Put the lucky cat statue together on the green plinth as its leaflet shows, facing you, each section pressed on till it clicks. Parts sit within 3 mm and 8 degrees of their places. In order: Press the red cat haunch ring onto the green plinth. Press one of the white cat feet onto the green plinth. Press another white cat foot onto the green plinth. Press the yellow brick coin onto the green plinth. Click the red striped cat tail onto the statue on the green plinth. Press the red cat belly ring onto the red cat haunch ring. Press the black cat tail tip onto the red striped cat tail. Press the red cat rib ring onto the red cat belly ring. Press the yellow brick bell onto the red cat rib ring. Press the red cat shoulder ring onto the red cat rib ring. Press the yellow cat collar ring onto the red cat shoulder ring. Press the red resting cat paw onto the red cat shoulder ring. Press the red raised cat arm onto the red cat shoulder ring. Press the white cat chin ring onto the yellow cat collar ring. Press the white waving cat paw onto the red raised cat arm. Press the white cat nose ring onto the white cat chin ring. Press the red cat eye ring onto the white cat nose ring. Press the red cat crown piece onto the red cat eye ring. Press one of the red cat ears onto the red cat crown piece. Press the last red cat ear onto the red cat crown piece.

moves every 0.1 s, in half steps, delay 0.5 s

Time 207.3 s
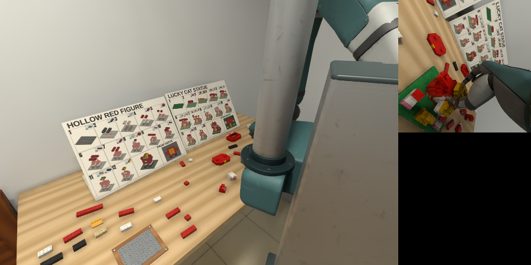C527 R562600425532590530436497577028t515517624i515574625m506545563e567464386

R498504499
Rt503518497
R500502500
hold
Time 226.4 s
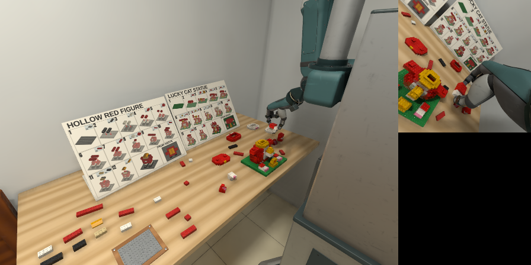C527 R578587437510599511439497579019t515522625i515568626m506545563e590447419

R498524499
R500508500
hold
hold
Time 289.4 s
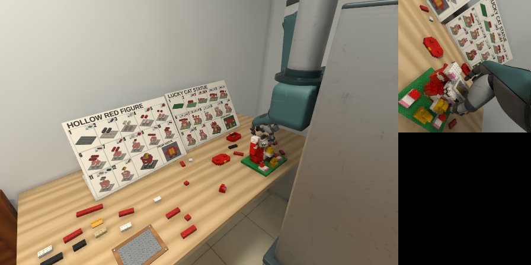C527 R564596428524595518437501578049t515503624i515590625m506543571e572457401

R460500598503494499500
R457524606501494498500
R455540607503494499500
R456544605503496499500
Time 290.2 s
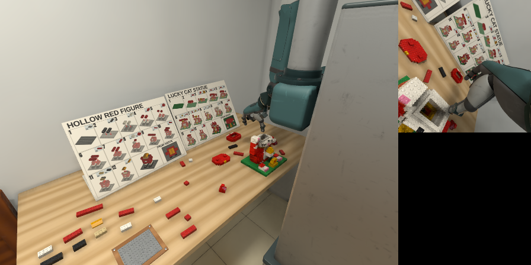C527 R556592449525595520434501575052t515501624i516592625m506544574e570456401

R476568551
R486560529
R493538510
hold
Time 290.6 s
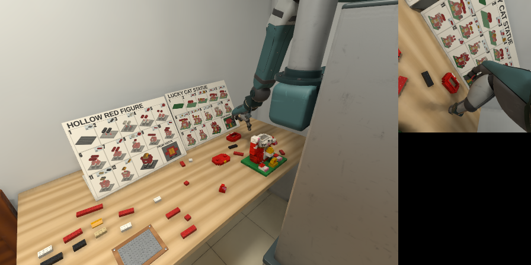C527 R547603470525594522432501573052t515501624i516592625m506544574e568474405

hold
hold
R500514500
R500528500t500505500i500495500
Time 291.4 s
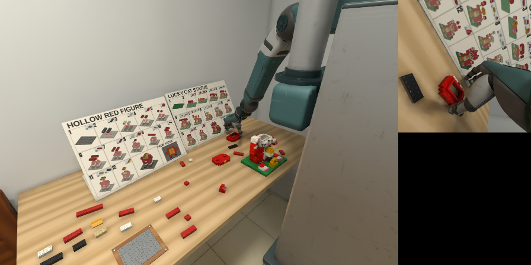C527 R542616480525594524431500572052t515501624i516592625m506544574e567491406

hold
Rt500504500i500494500
Ri500494500
hold
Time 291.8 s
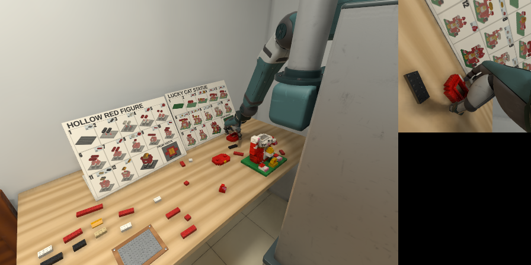C527 R543622480525594524431500572046t515505624i516588625m506544574e567497406

Rt500504500i500495500
Rt500502500i501497500m500500499
Rt500503500i501496500m500500497
Rt500504500i500496500
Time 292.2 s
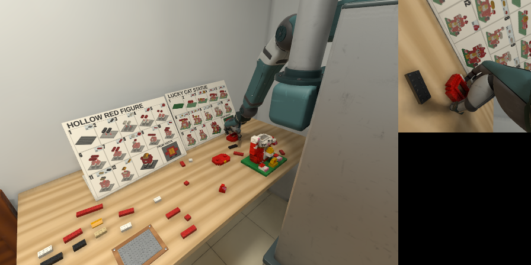C527 R542622480525594524431500572040t515509624i515583625m506544575e567497406

Rm500500497
Rm500500497
hold
hold
R500484500t501508500i501492500m500500499
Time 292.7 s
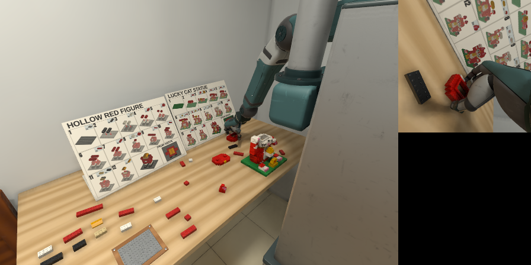C527 R542622480525594524431500572038t515509624i515581625m506544572e567497406

R500464500t501514499i501486499m500500498
R501440498499502502500t501518498i502483497m500500497
R502420494494506504500m500500497
R507396490485518509500t501519498i502482497m500500497
R513382484476530516500m500500497
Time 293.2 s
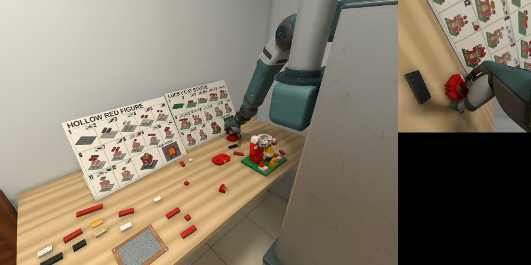C527 R542622480525594524431500572038t515510625i515581625m506544569e567496406

R518388477466546523500
R521406470460558527500
R524428469457566525500m500501499
R525448467456568523500
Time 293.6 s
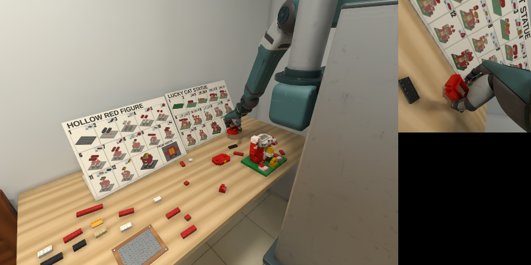C527 R543606479523596519435501576036t516511624i516580625m507544566e568479406

R526464465457570519500
R525472463461570516500
R525480463462572512500
R525486463464574509500
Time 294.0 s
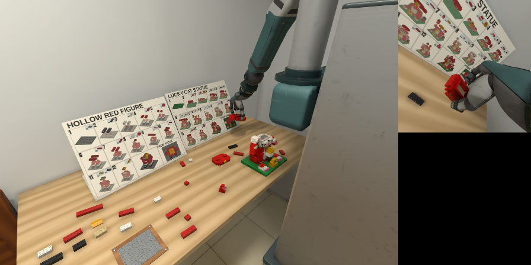C527 R546587472507599489466513593037t515511625i516580625m507544564e571460402

R525492463465574507500
R525494463464574502500
R523496460466572499500
R522498459467572495500
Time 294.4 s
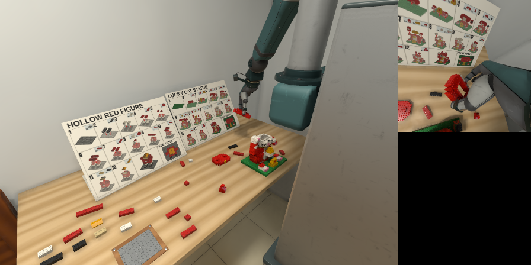C527 R550580464483592464510538592037t515511625i516580625m506545563e574454401

R522502457469572491500
R521502457469570487500
R518502458470570483500
R518502458472568479500
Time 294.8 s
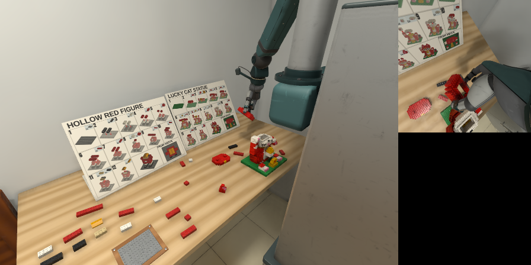C527 R553579456460582458551558564037t515511625i516580625m506545563e577452401

R516504457472566475500
R514504456472566473500
R512506457475564468500
R512508457475560466500
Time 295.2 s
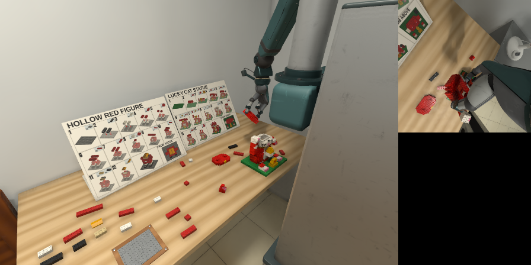C527 R557579447447577465577561518037t515511625i516580625m506545563e577452401

R512512457475558461500
R513514460476556459500
R511520463480548459500
R509524469484538465500
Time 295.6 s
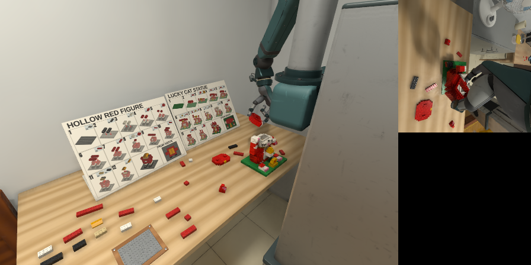C527 R561580439448582476584544469037t515511625i516580625m506545563e577454402

R505532478489526474500
R504536486494516482500
R503526493497508492500
hold
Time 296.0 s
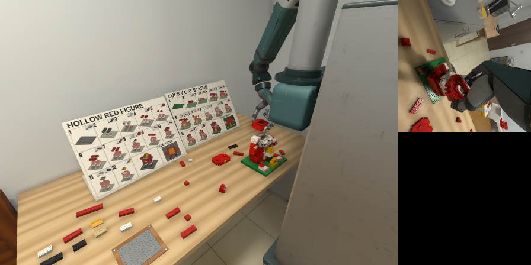C527 R564583431464591480573514433037t515511625i516580625m506545563e574461404

R500500500500500500500
R500500500
hold
hold
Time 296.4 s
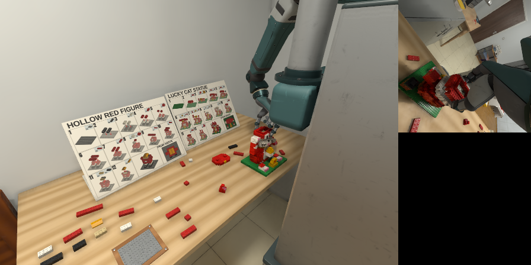C527 R565589428474594479564500423037t515511625i516580625m506545563e573469405

R500504500
R501508498
R500510500
R502508501
R502508501
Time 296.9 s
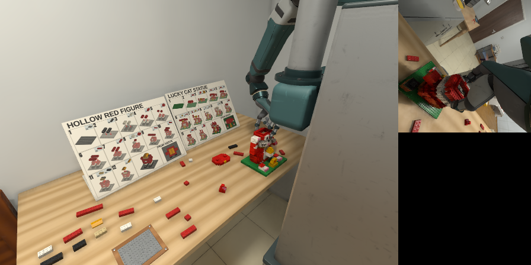C527 R565589428474594479564500423037t515511625i516580625m506545563e573469406

R501506498
R500506500
R500506500
R500506500t503519498i501482498
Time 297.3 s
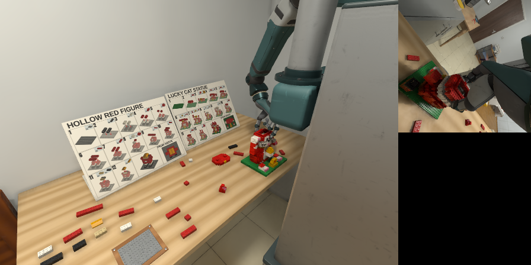C527 R565591428474594479564500423037t515511625i516580625m506545563e573471406

hold
hold
R500508500t503528495i503473494
R500514500t503535492i504467491
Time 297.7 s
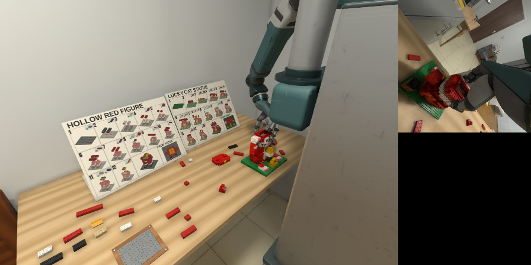C527 R565592428474594479564500423037t515511625i516580625m506545563e573472406

R501520498t503535492i504466491
R501524498t504536491i504465490
R500524500t503536492
hold
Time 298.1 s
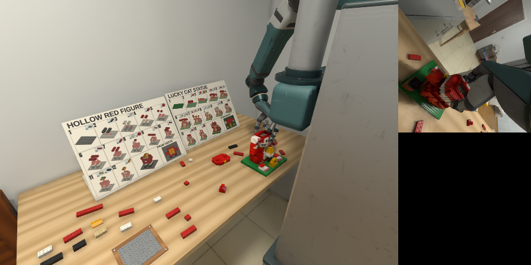C527 R565593428474594479564500423037t516511625i515580625m506545563e573472406

hold
hold
R497508497
R497498497t503527496i504473495
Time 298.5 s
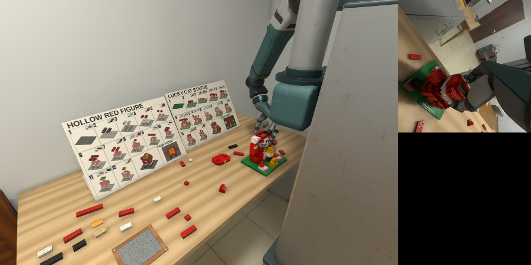C527 R566594428474594479564501423036t514511624i514579625m506545563e573473406

R496496498t500510499i501491499
R498496499t499499500i500501500
Rt499497500i500503500
Rt499495500i500504500
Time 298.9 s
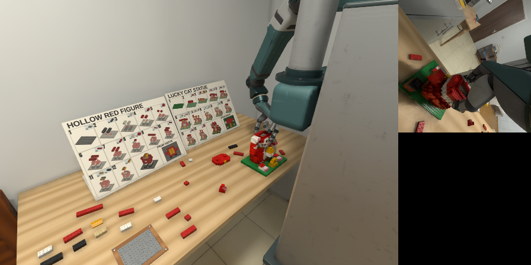C527 R566594428474594479563501423036t513511624i513579625m506545563e573473406

Rt500492500i500510500m500499505
Rt501494500i501508500m500498507
Rt501497500i501505500m500498508
Rt501501500m500500506
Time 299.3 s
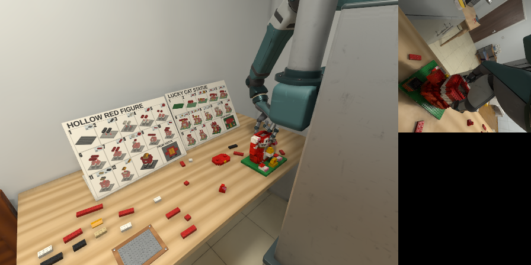C527 R565593428474594479564500423040t514509624i514582625m506545563e573472406

R500496500t501499500i501502500m500501504
R498472499501498503500
R496448498504492506500
R487442499508478521500m500500501
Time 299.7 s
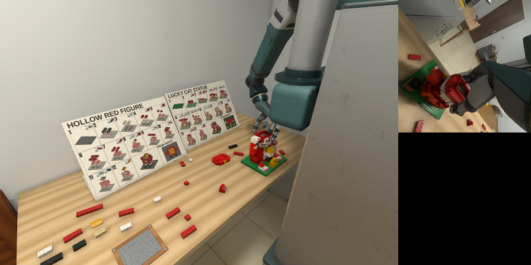C527 R565593428474594479564500423050t514502624i514590625m507543570e573472406

R478454500514460534500
R471468501520448541500
R469480502522442540500
R466488503523440538500
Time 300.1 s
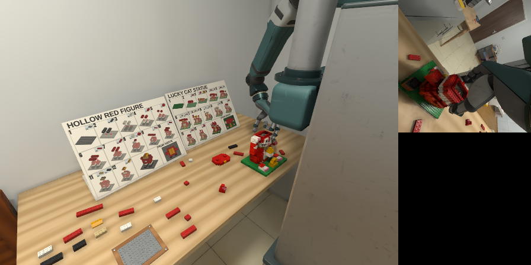C527 R565588428473594480565503424051t515502624i515592625m506544573e573467405

R466492503522438535500
R468494504524436532500
R468494504524434530500
R465496505526432526500
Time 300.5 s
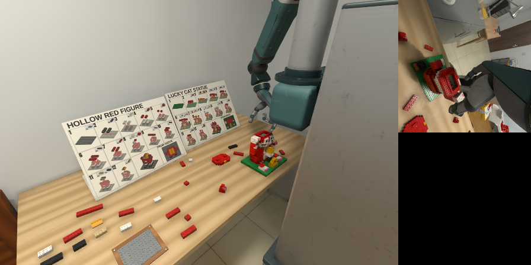C527 R559580428456587479582530451052t515502624i515592625m506544574e572453400

R464498504527432522500
R464498504528432521500
R464498502530430517500
R464500502531430513500
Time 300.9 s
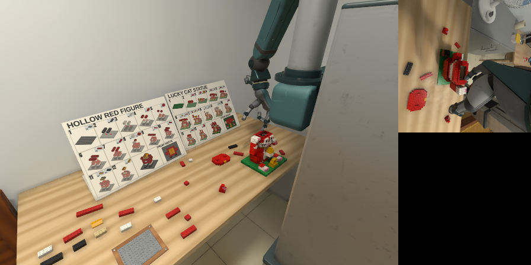C527 R551579429448580470584554497052t515502624i515592625m506544574e571446396

R462502501532430511500
R460506503534428508500
R458510502535428504500
R460516498536428502500
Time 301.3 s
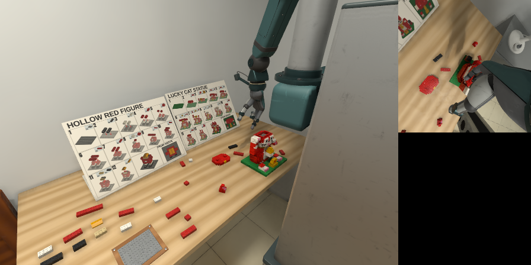C527 R544578429453579461564561546052t515502624i515592625m506544574e568442393

R460522498538428499500
R458532495538430497500
R458542495541430496500
R457564495543432492500
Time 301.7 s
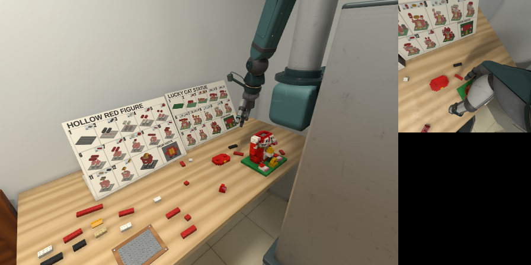C527 R537580430469586460527548583052t515502624i515592625m506544574e565442390

R459586494543436490500
R466608494536448491500
R476616494526464494500
R487606495517480496500
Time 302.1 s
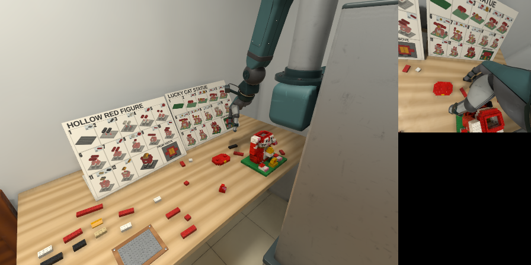C527 R529586430489596474481523595052t515502624i515592625m506544574e559447391

R495584496509492499500
R499548497
hold
R500502500500500500500
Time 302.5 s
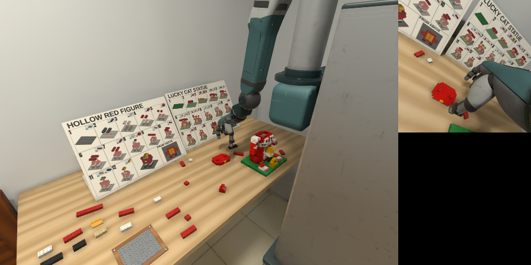C527 R523606430501600497447503585052t515502624i515592625m506544574e550466395

hold
hold
R491510501
R485520500500498500500t500504500i500496500
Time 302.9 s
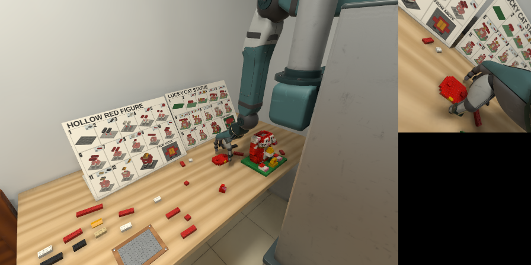C527 R522618430501600501444500583052t515502624i515592625m506544574e549478396

R487526499i500495501m500500499
R496524500t500504500i500496500m499500500
R500516500t500504500i500496500m500500499
Rt500501500i500501500m500500501
Ri500501500
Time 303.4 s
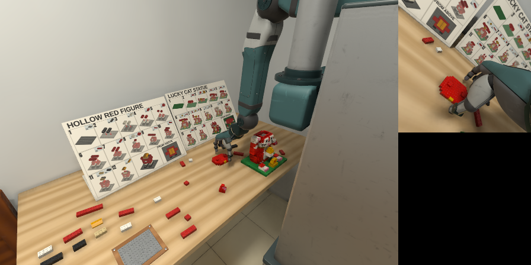C527 R521619430501600500443500582052t515502624i515592625m506544574e548480396

Rt500505500i500495500
Rt500505500i500496500
Ri500495500
Rt500504500i500495500
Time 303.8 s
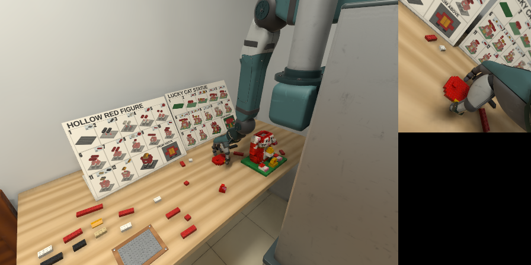C527 R520623430501600500443500582044t515506624i515586625m506544574e548483396

Rt500499500i500500499
Rt500503500i500497500m500500498
Rt500504500m500500497
Rt500505500i500496500m500500497
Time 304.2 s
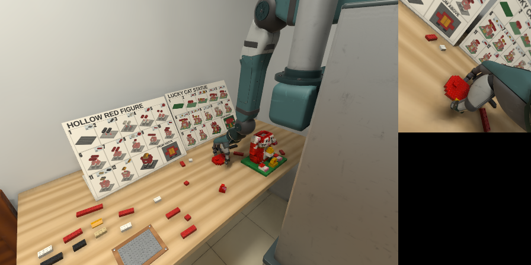C527 R520623430501600501443500582039t515510624i515583626m506544575e548483396

Rm500500497
Rm500500497
Rm500500497
R500500500503496499500
R499500497509480489500
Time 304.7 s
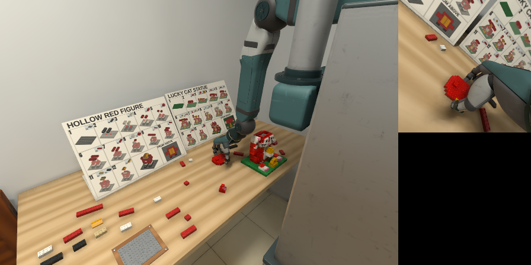C527 R520623430501600501443500582038t515511624i515583625m506544572e548483396

R498500495518462479500
R496500494526450474500
R495502491531448474500
R497502492532452476500
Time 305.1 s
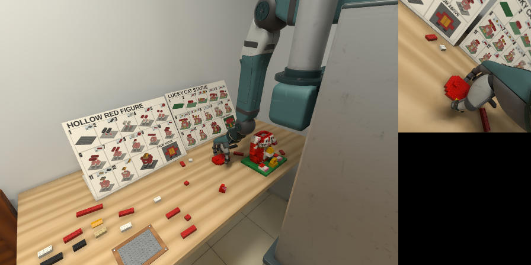C527 R520623430501600501442500581038t515511624i515582625m506544569e548483396

R499502493527460481500
R500502496517476490500
hold
hold
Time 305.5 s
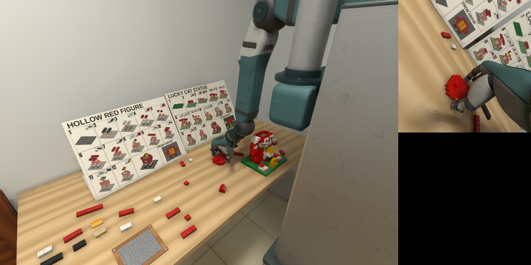C527 R520623430514597520420499559038t515511624i515582625m506544568e546484395

R500500500500500500500
R500498500t500506500i500495500
R501484498t501511499i501489499m500500499
R501468498t501517498i501483498m500501498
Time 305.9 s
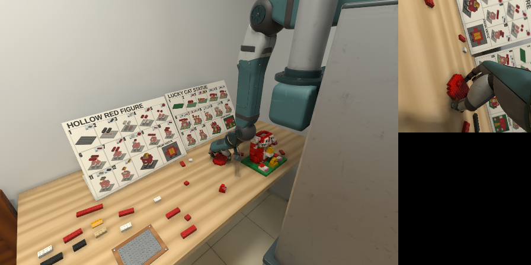C527 R520623429517592536410500543038t515511624i515582625m506544568e544486394

R500450500t501518498i502482498m500500497
R502434501t501518498i502482498m500500497
R506412500500502500500m500500497
R512394498
R520384500498506499500
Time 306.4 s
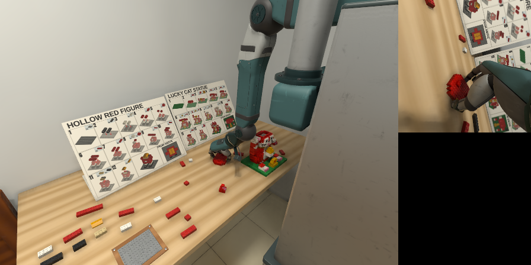C527 R520621429517592536410500543036t515512624i515582625m506544568e544483394

R532382501497508501500
R552388500497514501500
R570402499495518502500
R592430498495524502500
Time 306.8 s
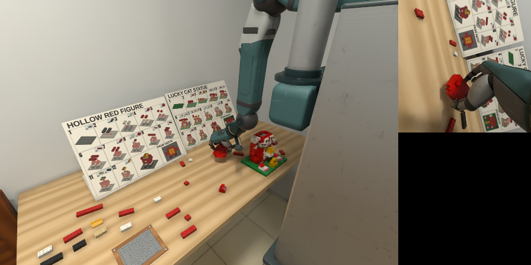C527 R521606429517592536410500544036t515512624i516581625m506544564e546466392

R612458497495530502500
R623488498494534504500
R619508501494534504500
R604528501495530502500
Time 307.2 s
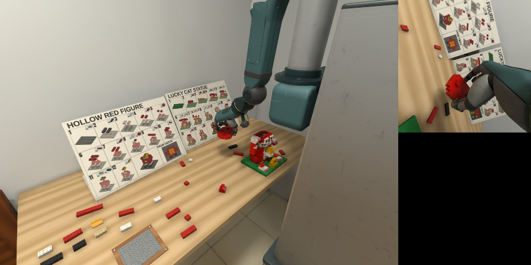C527 R528583429518593533413499550036t515512624i516581625m506544564e555444387

R582538500497524501500
R552544500497514501500
R528544501500508500500
R511528500
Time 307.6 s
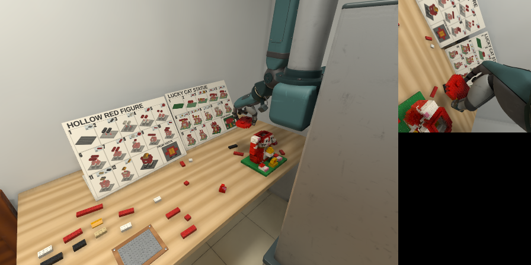C527 R550576427522594525425499567036t515512624i516581625m506544564e568438389

hold
R502500501
hold
R502500501498500499500
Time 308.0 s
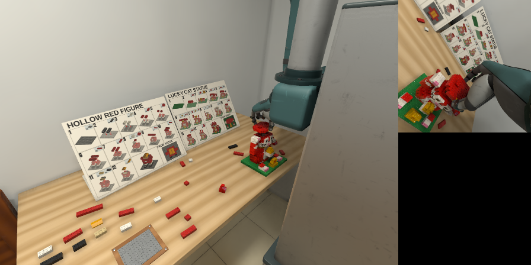C527 R563584427523595520436500577036t515512624i516581625m506544564e573445396

R499504502
R499506502496502500500t502519498i501482498m500501499
R500508500
R502508501
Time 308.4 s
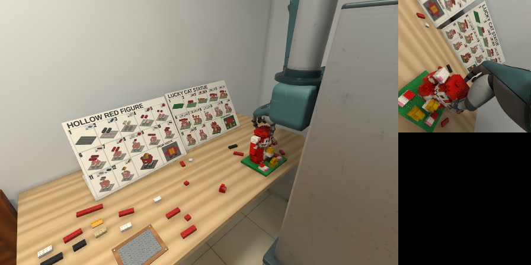C527 R564586427524595520436500577036t515512624i516581625m506544564e573447397

R500508500
R500508500
R500506500
R500506500
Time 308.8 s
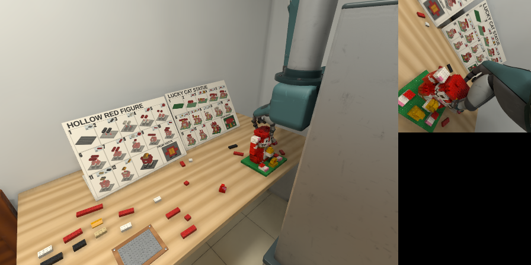C527 R564587427524595518437502578036t515512625i515581625m506545563e573447397

R500504500
R501504498
R501504498
hold
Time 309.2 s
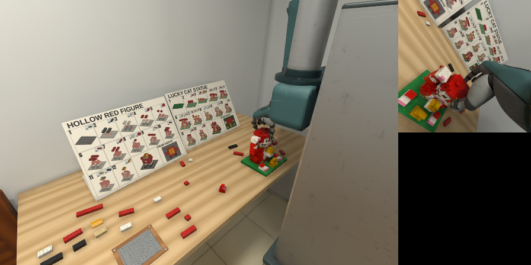C527 R564589428524596517437502578036t516512625i515582625m506545563e573449398

hold
R500508500t502527495i503473495
R500512500t503534492i504466492
R501520498t503535491
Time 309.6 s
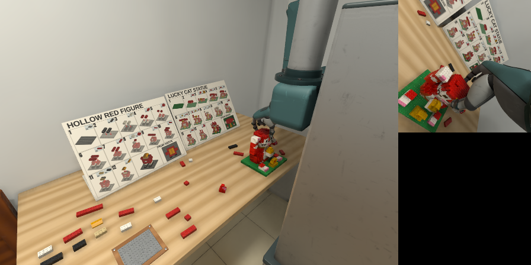C527 R564589427524596518437501578036t516512625i515581625m506545563e573449398

R503524499t504536491i504465491
R501524498t503535491
R500522500
hold
hold
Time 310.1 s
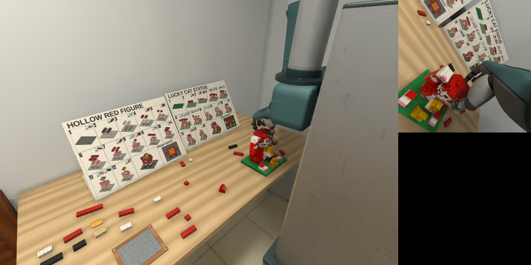C527 R564590428524595518437501578035t515513624i515581625m506545563e573450399

R501508498
R500498500t503527495i503473495
R500498500t501509499i501491499
R501496498t499499500i500501500
Rt499497500i500503500
